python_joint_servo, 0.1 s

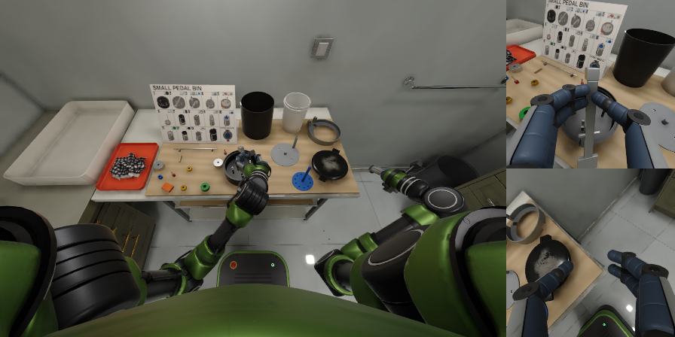R joints 58 2 131 61 -100 92, 424 -501 1002, 56 -26 -79, -63 -75 -20, 50, tips 0 -34 146, 12 33 147, -12 33 147. L joints -47 -6 133 -33 -64 133, 495 33 1037, 81 42 -42, 45 -89 -3, 2, tips 0 9 143, 12 -9 143, -12 -10 145. Torso joints 591. Base. Head 0 58. Camera 101 -1 1583, 53 0 -85, 0 -100 0
right.servo_j([1.009, 0.028, 2.290, 1.058, -1.748, 1.605])
right.gripper.move(0.050)
right.move_thumb(0.000, -0.034, 0.146)
right.move_index(0.012, 0.033, 0.147)
right.move_middle(-0.012, 0.033, 0.147)
left.servo_j([-0.822, -0.100, 2.318, -0.576, -1.118, 2.317])
left.gripper.move(0.002)
left.move_thumb(0.000, 0.009, 0.143)
left.move_index(0.012, -0.009, 0.143)
left.move_middle(-0.012, -0.010, 0.145)
torso.move(0.591)
base.move(0.000, 0.000, 0.000)
head.move(0.000, 1.012)

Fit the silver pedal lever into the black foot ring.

right.move_thumb(0.000, -0.034, 0.145)
left.servo_j([-0.795, -0.115, 2.285, -0.542, -1.095, 2.323])
left.gripper.move(0.000)
left.move_thumb(0.000, -0.014, 0.129)
left.move_index(0.012, 0.003, 0.138)
left.move_middle(-0.012, 0.011, 0.135)
